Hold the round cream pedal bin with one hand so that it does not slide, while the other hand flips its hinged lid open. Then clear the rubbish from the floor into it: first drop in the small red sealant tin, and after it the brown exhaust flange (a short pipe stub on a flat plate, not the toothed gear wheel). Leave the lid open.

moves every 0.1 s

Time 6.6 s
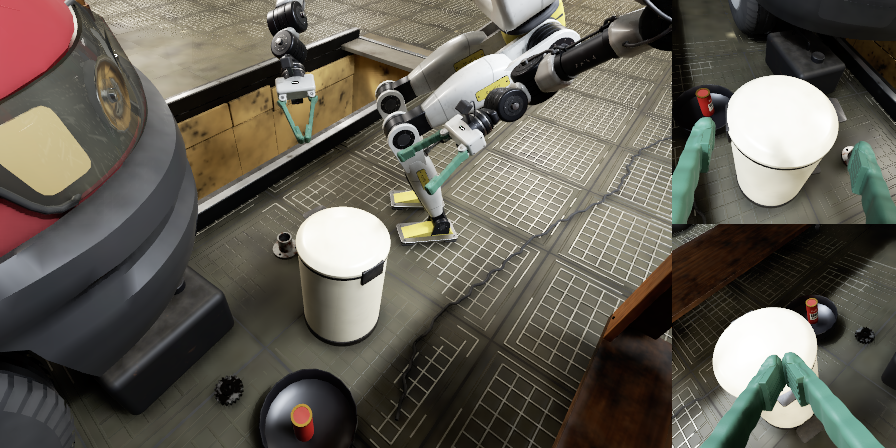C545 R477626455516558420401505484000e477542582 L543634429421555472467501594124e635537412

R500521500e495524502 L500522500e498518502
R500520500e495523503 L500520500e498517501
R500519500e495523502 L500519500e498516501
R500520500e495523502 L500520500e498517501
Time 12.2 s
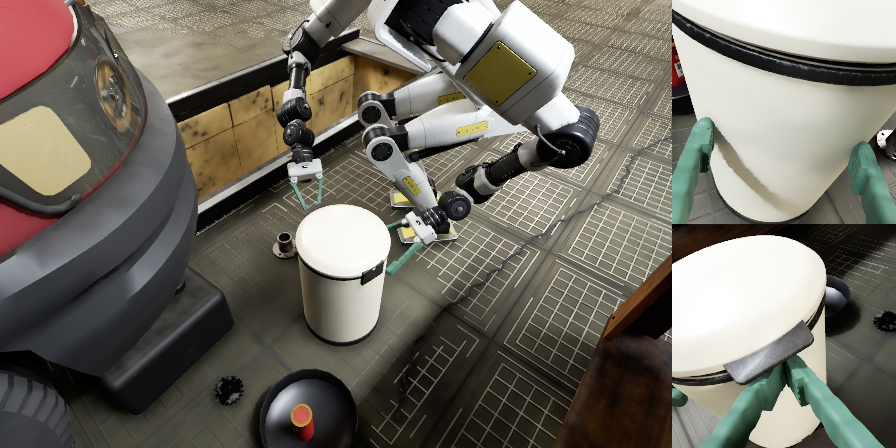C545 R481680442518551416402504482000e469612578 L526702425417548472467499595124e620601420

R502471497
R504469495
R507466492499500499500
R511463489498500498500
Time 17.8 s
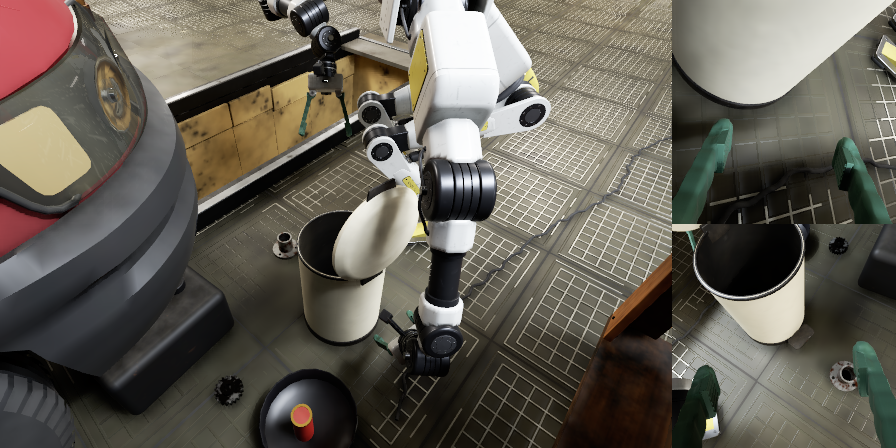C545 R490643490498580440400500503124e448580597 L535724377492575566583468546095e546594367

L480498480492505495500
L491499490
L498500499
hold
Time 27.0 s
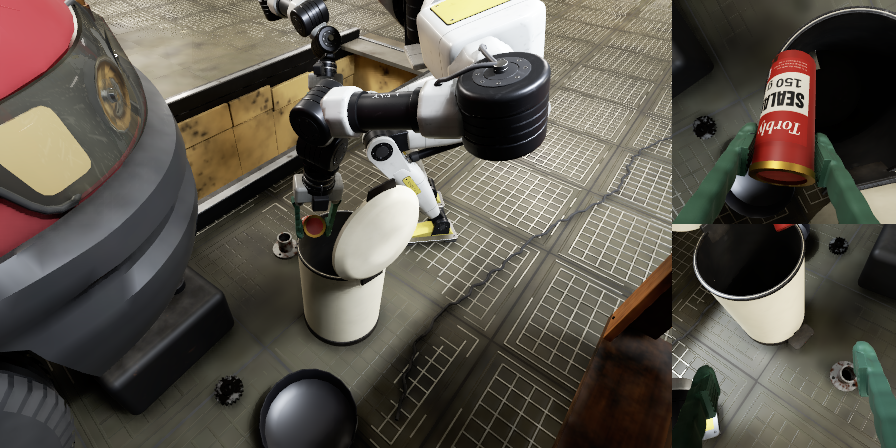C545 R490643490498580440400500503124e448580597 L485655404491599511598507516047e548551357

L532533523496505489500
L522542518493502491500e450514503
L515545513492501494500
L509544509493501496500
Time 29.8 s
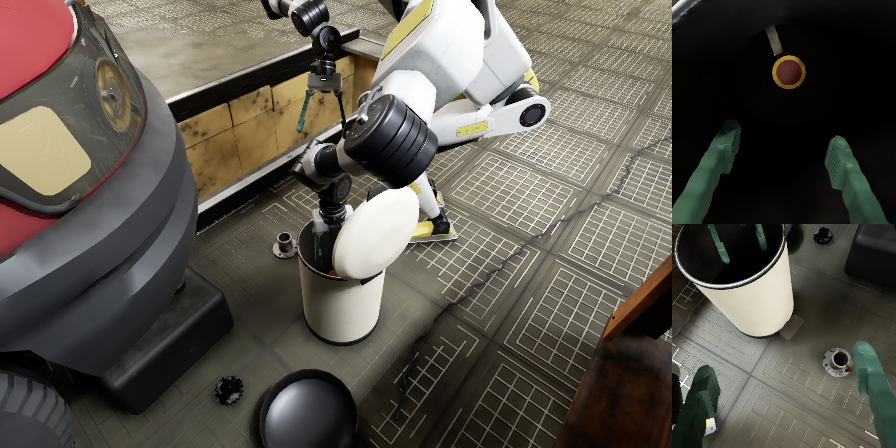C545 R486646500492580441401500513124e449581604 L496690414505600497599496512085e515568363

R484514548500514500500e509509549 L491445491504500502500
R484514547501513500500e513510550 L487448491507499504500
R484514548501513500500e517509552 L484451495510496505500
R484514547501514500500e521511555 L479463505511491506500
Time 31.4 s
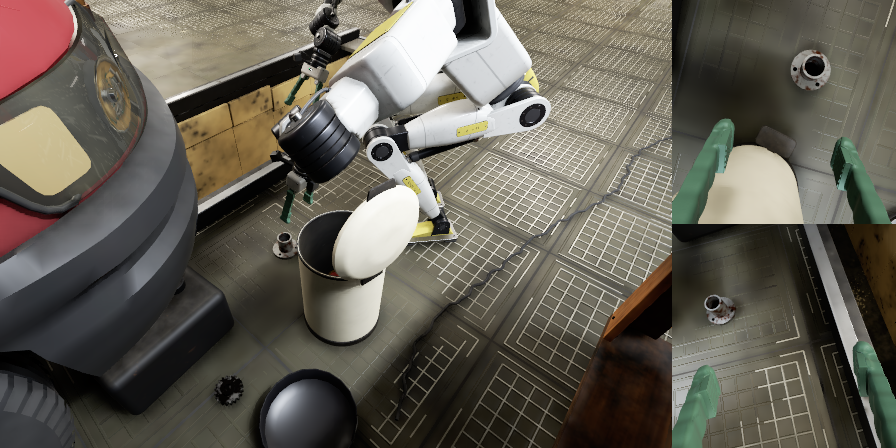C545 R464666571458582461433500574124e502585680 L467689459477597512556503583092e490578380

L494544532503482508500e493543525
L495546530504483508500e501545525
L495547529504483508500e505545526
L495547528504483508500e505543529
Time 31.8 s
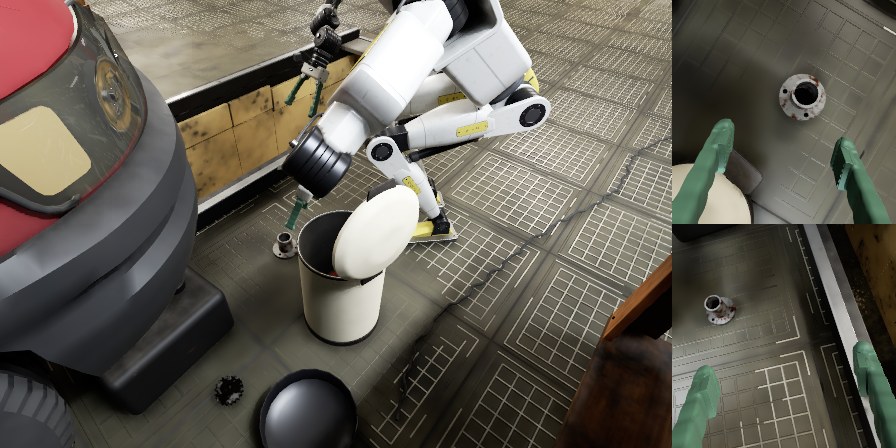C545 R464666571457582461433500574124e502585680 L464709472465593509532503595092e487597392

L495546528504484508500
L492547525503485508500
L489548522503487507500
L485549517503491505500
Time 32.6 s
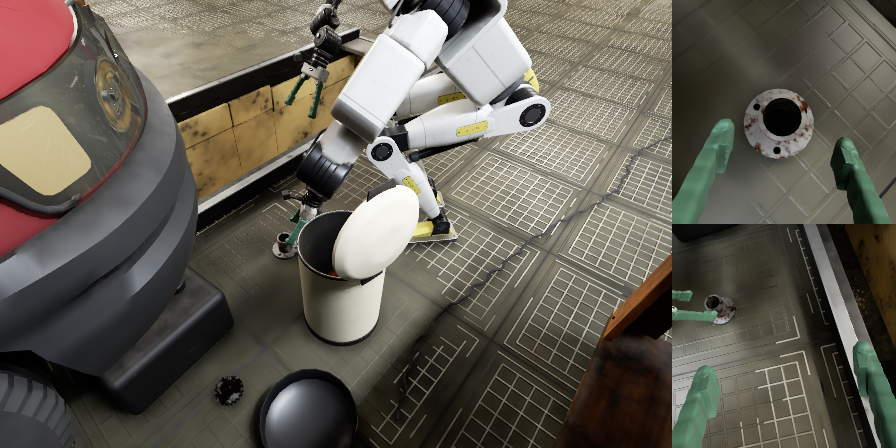C545 R464666571457582461433500574124e502585680 L457740485453588504507500600092e491621419

L499500498
hold
hold
L493503494500493500500
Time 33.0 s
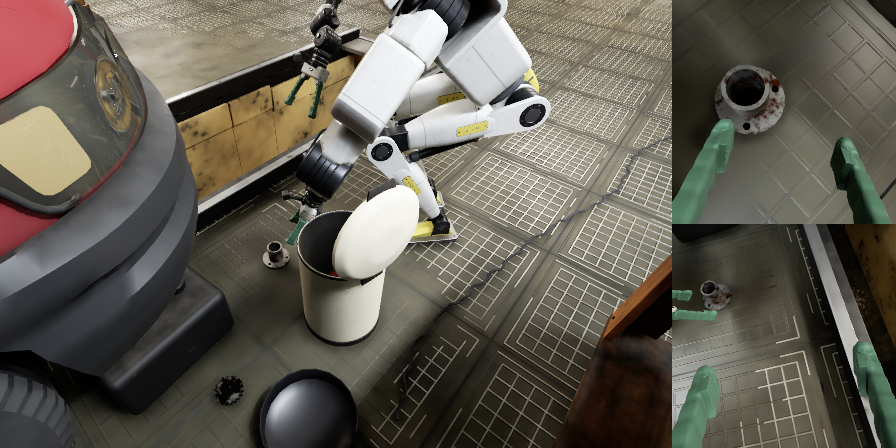C545 R464666571457582461433500574124e502585680 L456740485453588504507500600092e490620418

L486506488500486500500
L483507485500483499500
L483507485500483500500
L483508486500483500500
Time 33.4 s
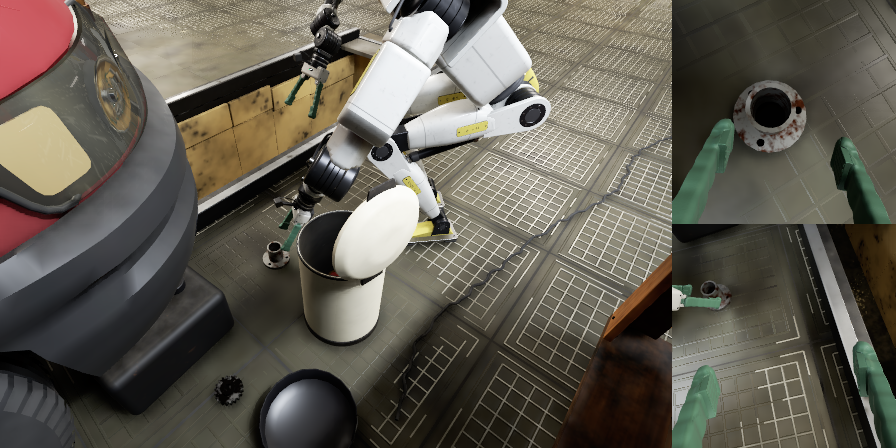C545 R464666571457582461433500574124e502585680 L449743479454588492482499598092e494624420

L484511487500485500500
L485516490499490500500
L487519493
L490518497500499500500
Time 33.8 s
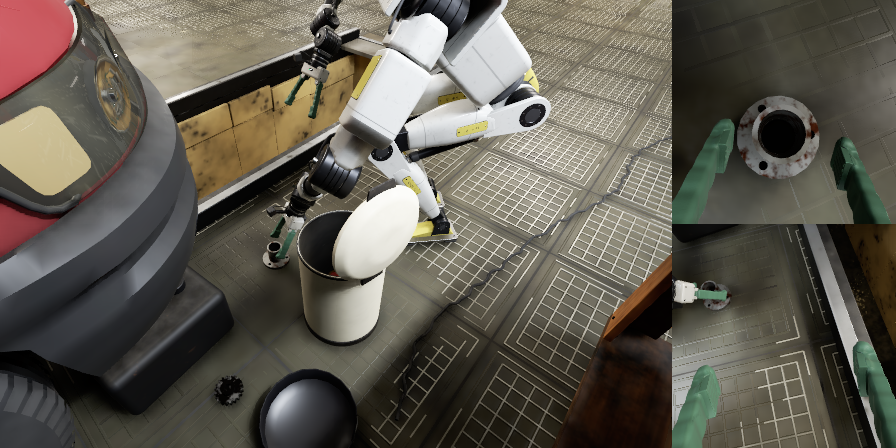C545 R464666571457582461433500574124e502585680 L443750475455588486470500596092e496628426

L492515497
L494512498
L495510499
L497506499
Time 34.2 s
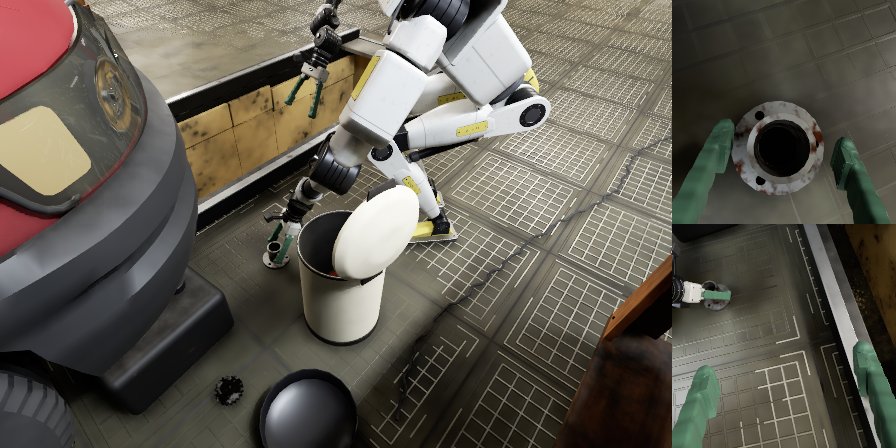C545 R464666571457582461433500574124e502585680 L441755474455588486470500595092e496630432

hold
hold
hold
L500500500500500500460
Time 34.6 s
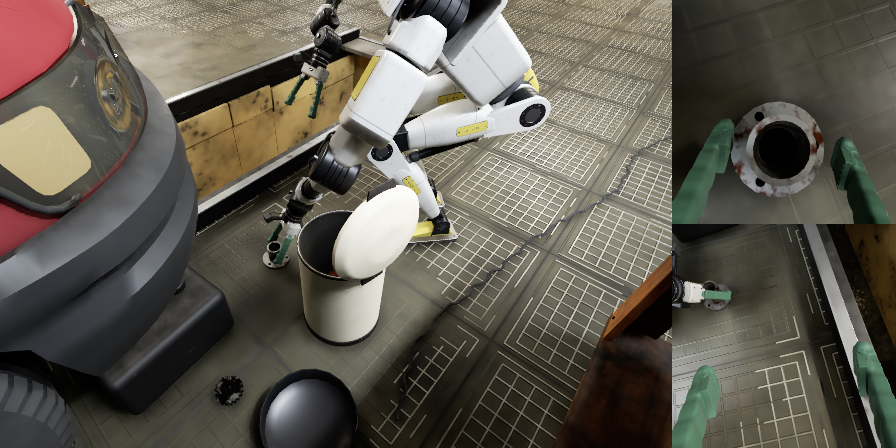C545 R464666571457582461433500574124e502585680 L440755474455588486470500595092e496630432

L500500500500500500460
L500500500500500500460
L500500500500500500460
L500500500500500500460
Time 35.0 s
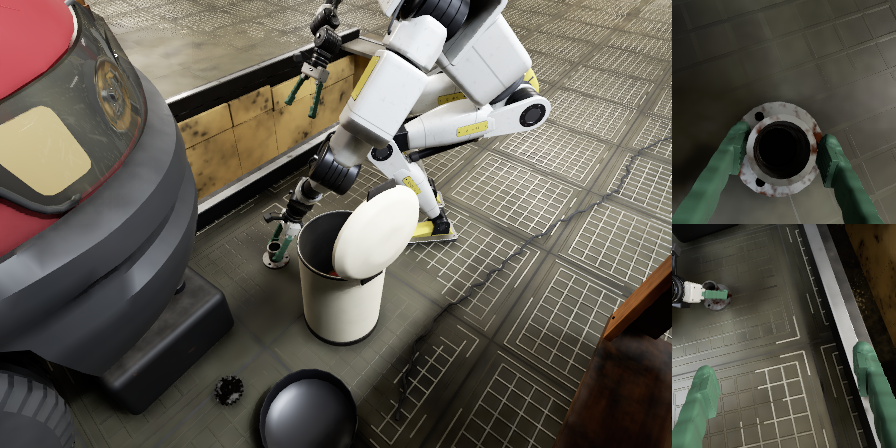C545 R464666571457582461433500574124e502585680 L440755474455588486470500595057e496630432

L500500500500500500460
L500500502501500500460
L500500502501500500490
L500500502500500500490
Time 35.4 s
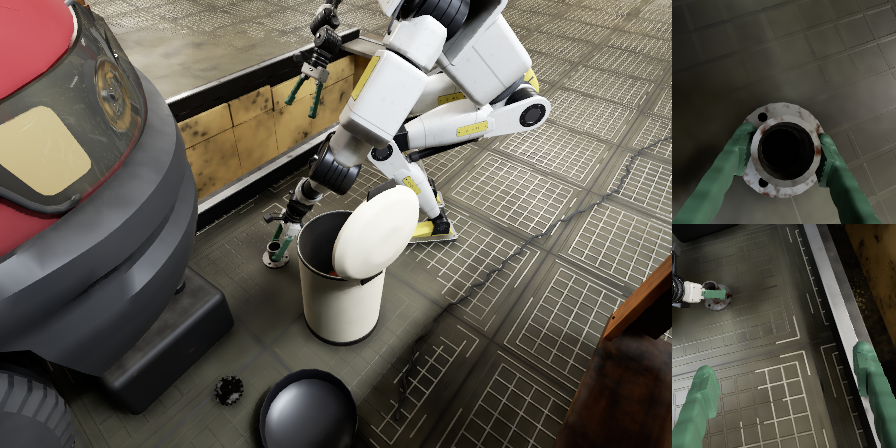C545 R464666571457582461433500574124e502585680 L440755474455588486470500595053e496630432

L500500502500500500490
hold
hold
hold
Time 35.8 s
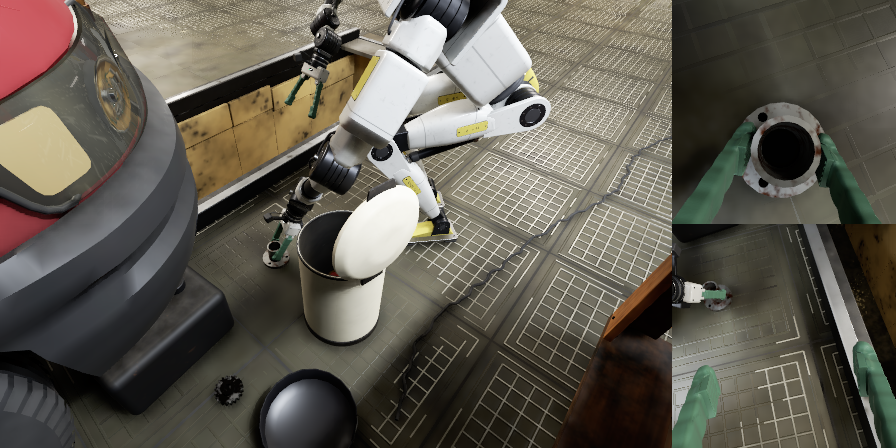C545 R464666571457582461433500574124e502585680 L440755474455588486470500595053e496630432

hold
L499484502
L499467504500501500500
R500500500 L497457501500504501500
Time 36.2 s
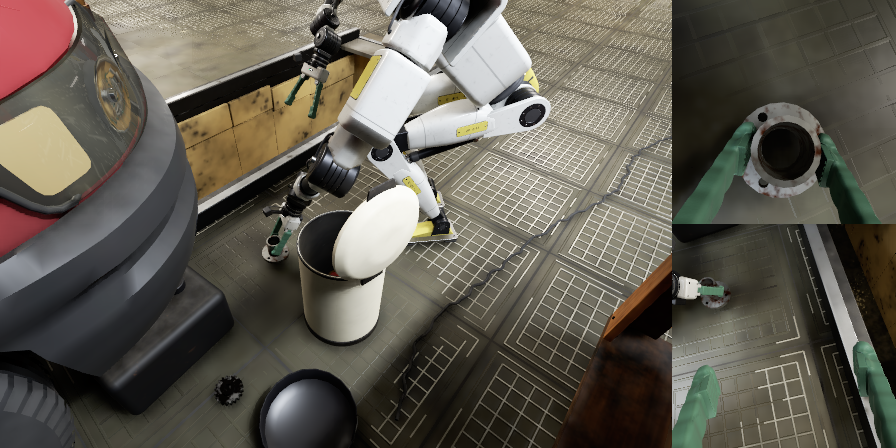C545 R464666571457582461432500574124e502585680 L441747475455588487471500596053e495628427

L500456498500507502500e490479465
L500452495500511503500
L501449494500514503500
L502449491499516503500
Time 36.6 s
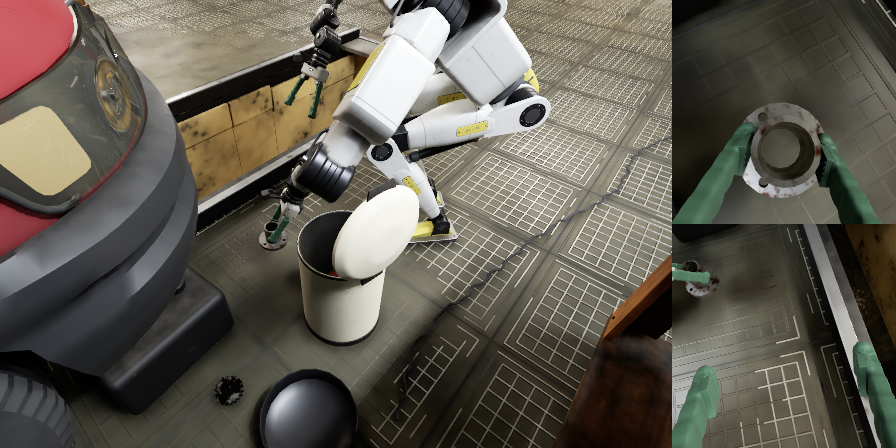C545 R464667571457582461433500574124e502585680 L441727473450587495489499599053e491617411

L503451490499518503500
L503452489499519503500
L504453489500518504500
L504453490500518504500
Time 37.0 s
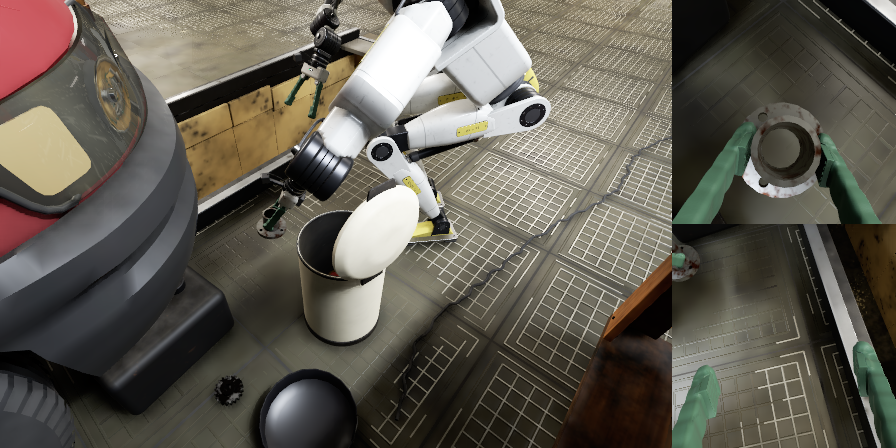C545 R464667571457582461432500574124e502585680 L443708469447584508515500599053e488601395

L504452490499519504500
L503452490499519504500
L504453490500519503500e513460468
L504453490500518503500e516460470
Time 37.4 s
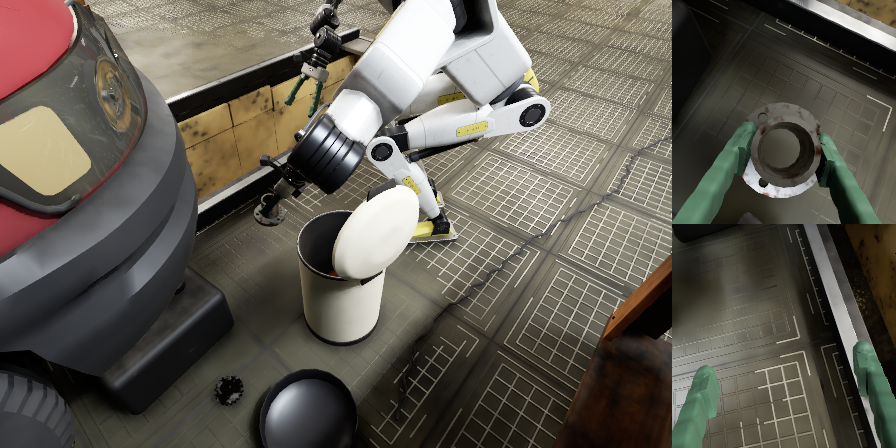C545 R464667571458582461432500574124e502586680 L445688465447582523542502591053e492585381

L504453490500518504500e521461471
L507453489500519503500
L510456487499519502500
L516461483499518500500
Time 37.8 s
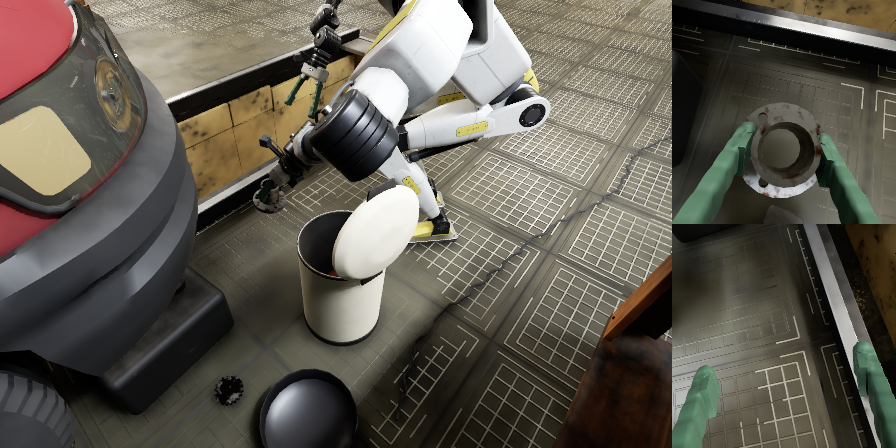C545 R464667571457582461432500574124e502586680 L449670460453580536565505576053e502568369

L523467479498518498500
L532474474498517495500
L539481471497516492500
L543488469496515490500
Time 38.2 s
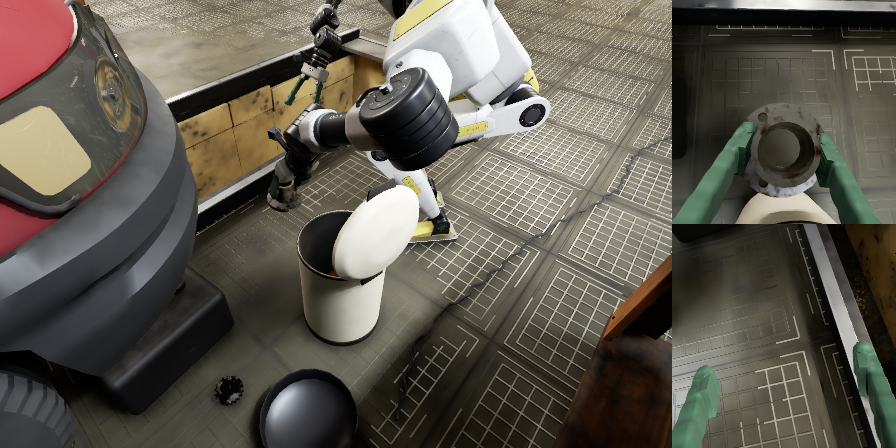C545 R464666571457582461432500574124e502586680 L463660449470585543582500557053e520557360

L545491468496515489500
L546493468496514489500
L546494468495514489500
L545500469494514488500
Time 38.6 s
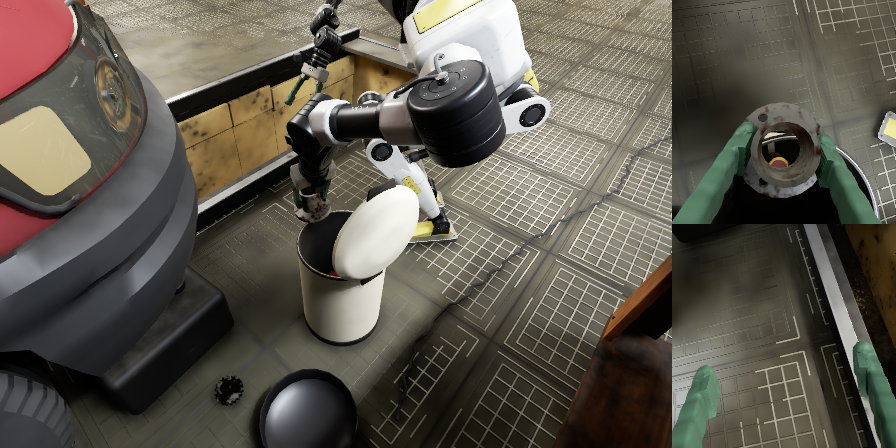C545 R464666571457582461433500574124e502586680 L482658435492591541592490539053e534554357

L543509470494513487500
L537524475493511487500e485500501
L530537482493509488500e468502504
L519545489493506491500
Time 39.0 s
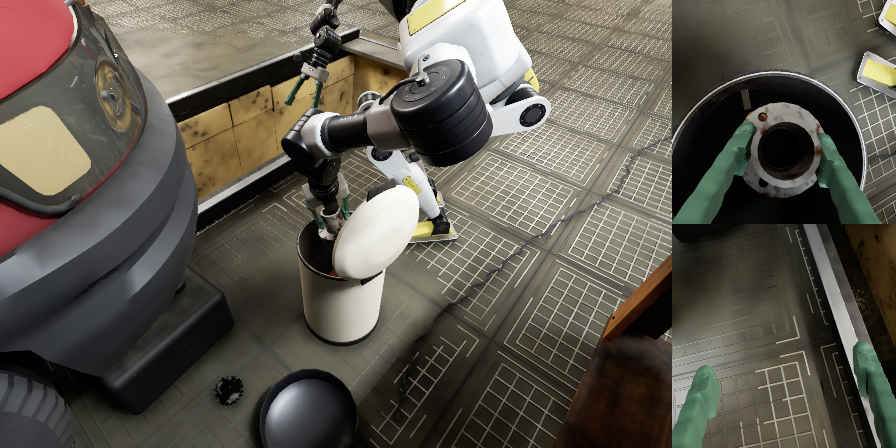C545 R464667571457582461433500574124e502585680 L496670426514594532594477527053e530554358

L512547495494503494500
L507543498496501496500
L505539499497501497500e480524508
L503537499e487527508
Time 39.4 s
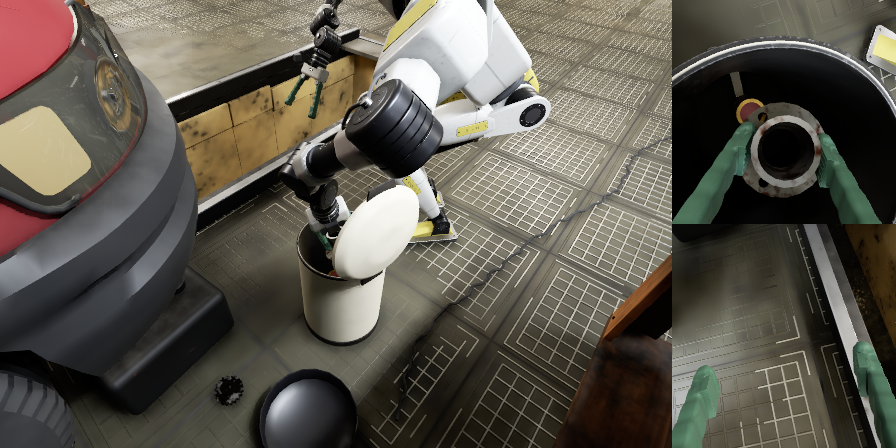C545 R464667571458582461433500574124e502586680 L499689426520594527593473525053e516562362

L503537499499500499500e487522508
L502536499
L503534500
L502521500
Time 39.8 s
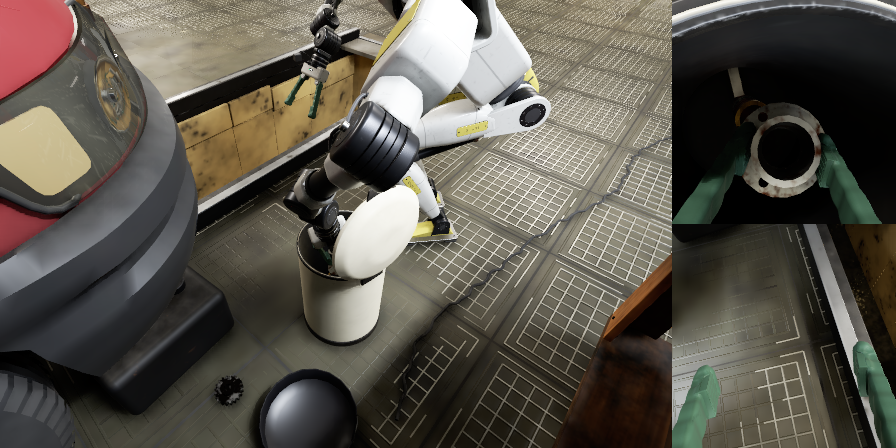C545 R464667571458582461433500574124e502585680 L500705425521594526593472526053e510572366

hold
hold
hold
L501500500499500500527
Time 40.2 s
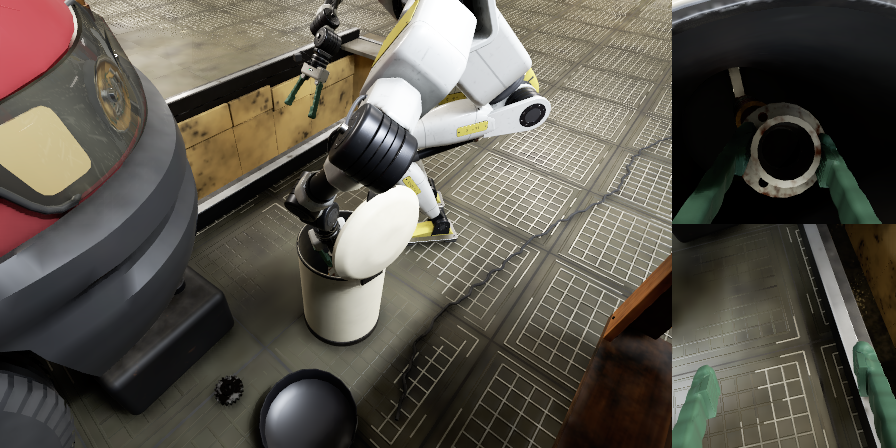C545 R464667571457582461433500574124e502585680 L500705425520594526593473526053e510573367

hold
L500499500500500500500
hold
L500500499
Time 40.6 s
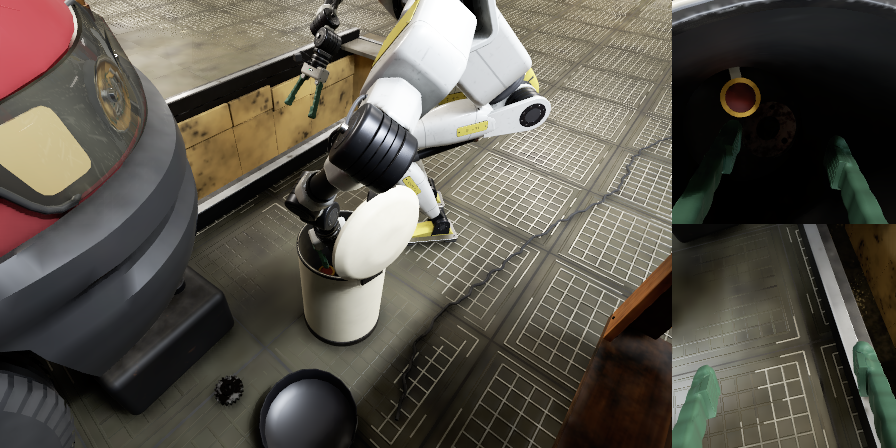C545 R464666571457582461433500574124e502585680 L500705425520595526593473526080e510573367

hold
hold
hold
hold
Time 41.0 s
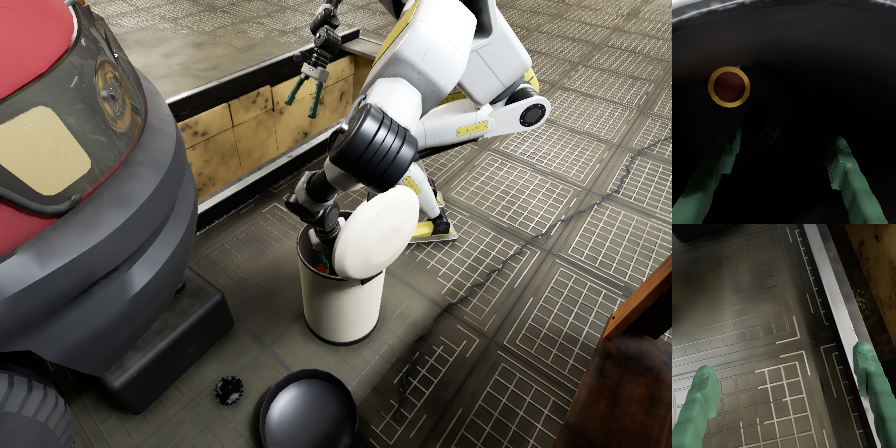C545 R464667571457582461433500574124e502585680 L500705425520594526593473526080e510573367

L499479500500500500508
L497459500
L495449500501500501500
L495450501502500501500
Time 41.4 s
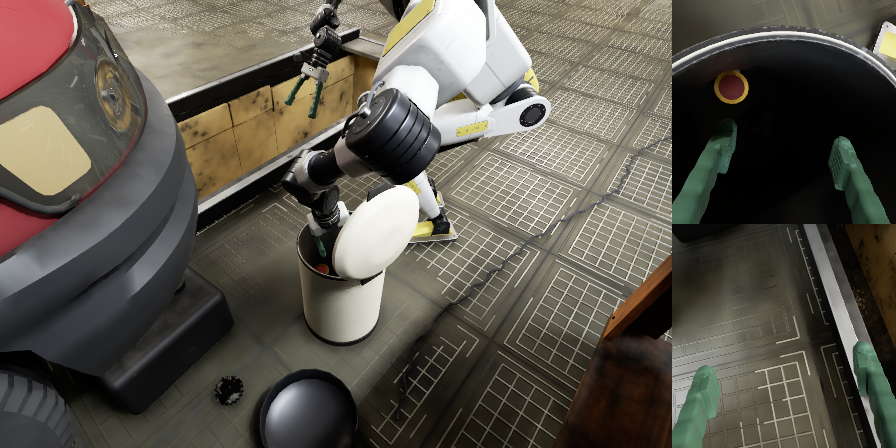C545 R464666571457582461433500574124e502585680 L499689425519595526593474526088e516565363

L494451501503499502500
L493451502504498504500
L488452507505498505500
L483456513506498505500
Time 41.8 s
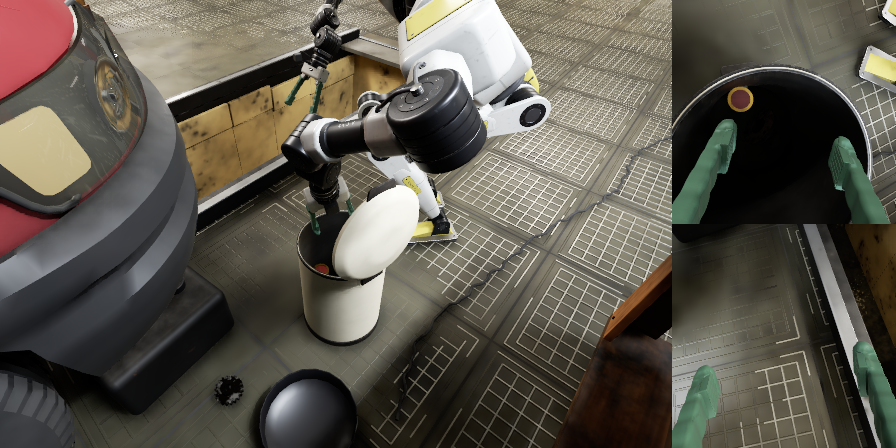C545 R464666571457582461433500574124e502585680 L495668427512594532594479527088e529557358

L477464522506499504500
R500500500 L473472529504499503500e480494503
L469481535502500502500e462496507
L468488538501500501500e453499511
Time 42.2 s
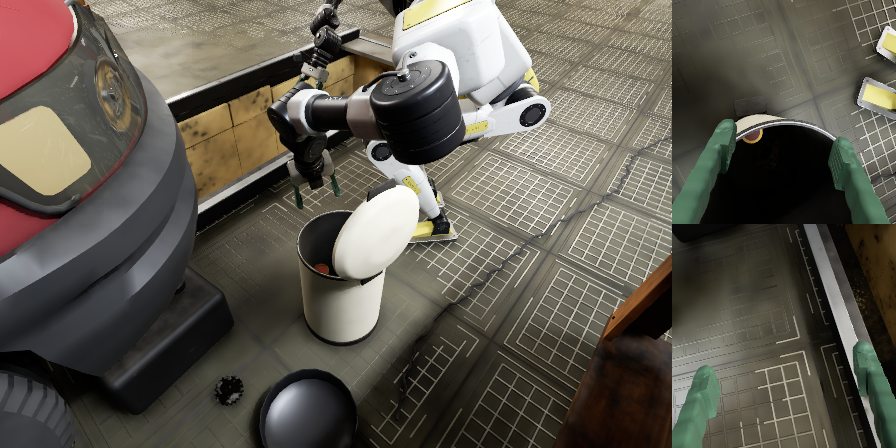C545 R464666571457582461432500574124e502585680 L483658440508593537595482527088e523554360

L469491539e448501516
L469491538e449500519
L469491538e453499520
L471492536e457500522
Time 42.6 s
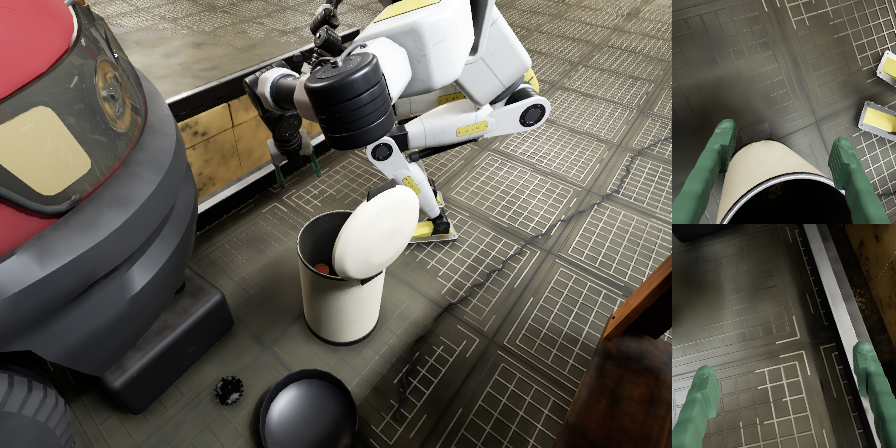C545 R464666571457582461433500574124e502586680 L471654457508593537594481527088e501554368

L482495523e474499514
L494498509
hold
hold
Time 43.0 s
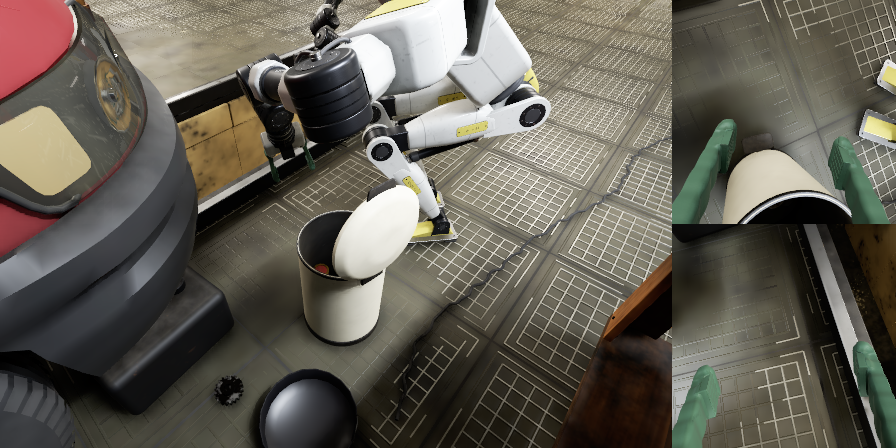C545 R464666571457582461433500574124e502586680 L468653461508593537594481527088e494554372

hold
hold
L500501499
hold
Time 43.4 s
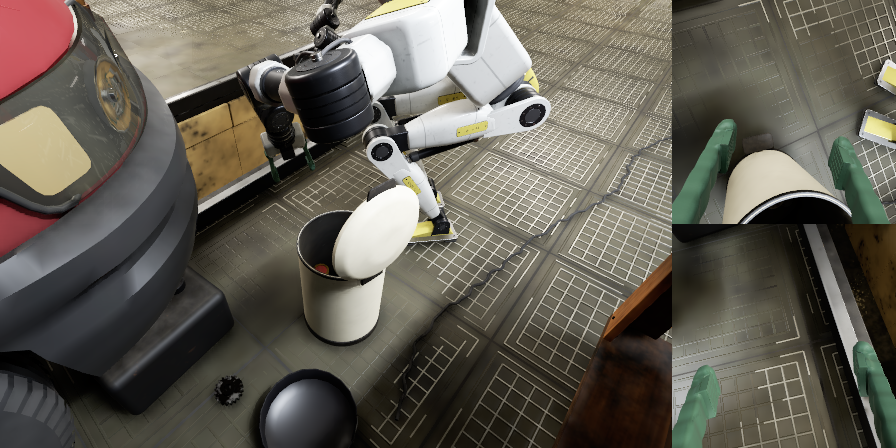C545 R464666571457582461433500574124e502585680 L468653461508592537595481527088e494554371

L500500499
hold
hold
hold
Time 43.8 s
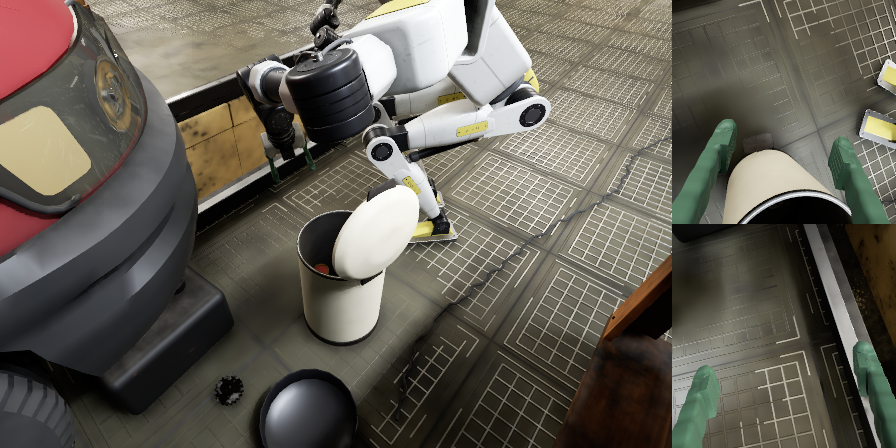C545 R464666571457582461433500574124e502586680 L468653460508592537594481527088e494554371

hold
hold
hold
hold
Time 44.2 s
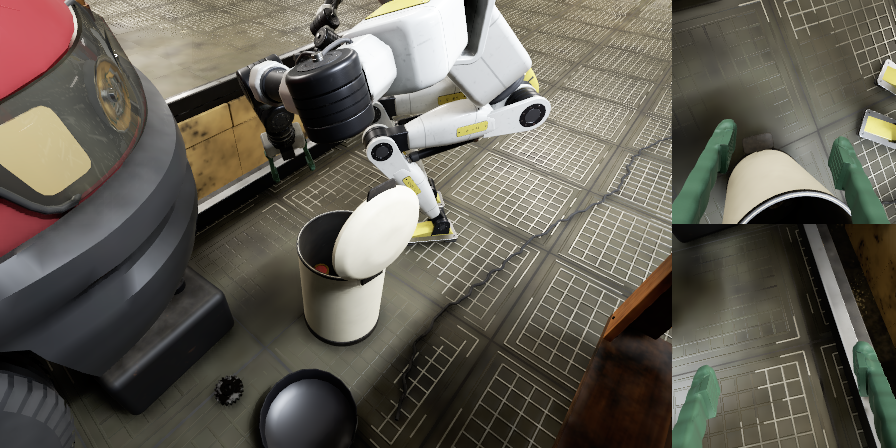C545 R464666571457582461433500574124e502586680 L468653460508592537594481527088e494554371

hold
hold
hold
hold
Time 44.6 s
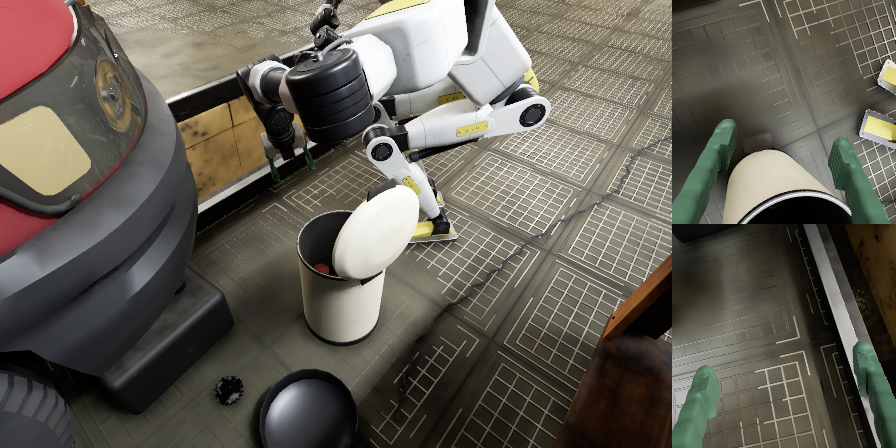C545 R464666571457582461433500574124e502586680 L468653460508592537594481527088e494554371

hold
hold
hold
hold
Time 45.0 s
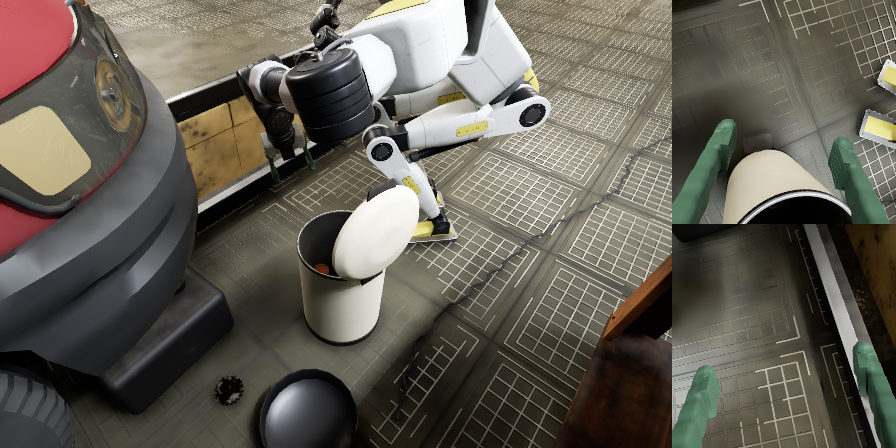C545 R464666571457582461433500574124e502586680 L468653460508592537594481527088e494554371

done
